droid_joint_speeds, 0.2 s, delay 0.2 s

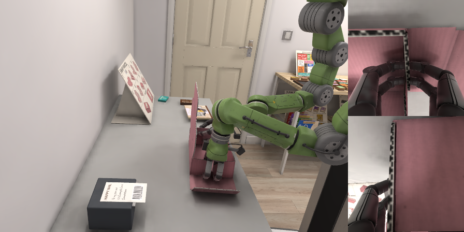R joints -24 -39 30 99 138 49 115, 472 -109 46, 81 1 -58, -1 100 1, 12, tips 18 -12 143, 18 16 144, -18 10 144, -18 -11 144. L joints -14 -5 15 95 136 123 59, 452 112 0, 11 -1 -99, 2 100 -1, 0, tips 18 11 128, 18 -5 128, -18 -7 130, -18 7 131. Torso joints 743. Base. Camera 563 852 543, 3 -92 -40, -100 -6 6

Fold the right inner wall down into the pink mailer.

[-0.02, 0.00, 0.01, 0.00, -0.04, 0.04, -0.01, 1.00, -0.002, 0.012, -0.005, 0.000, -0.012, -0.009, 0.000, -0.015, -0.009, 0.000, 0.013, -0.009, 0.00, 0.00, 0.00, 0.00, 0.00, 0.00, 0.00, 1.00, 0.000, 0.000, 0.000, 0.000, 0.000, 0.000, 0.000, 0.000, 0.000, 0.000, 0.000, 0.000, -0.001, 0.000, 0.000, 0.00]
